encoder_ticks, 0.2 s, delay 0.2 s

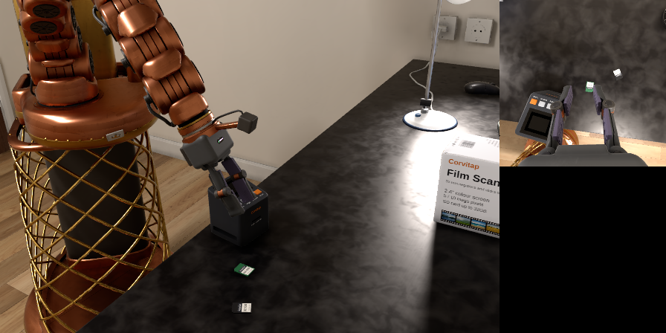R joints 0 17 -18 15 49 15 129, 695 339 133, 28 39 -88, 81 -58 0, 36. Torso joints 542. Camera 1463 210 601, -87 17 -46, 21 98 -4
2050,2240,1845,2221,2601,2215,3518,36,542

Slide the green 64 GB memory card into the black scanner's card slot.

2037,2304,1858,2149,2278,2256,3854,36,542
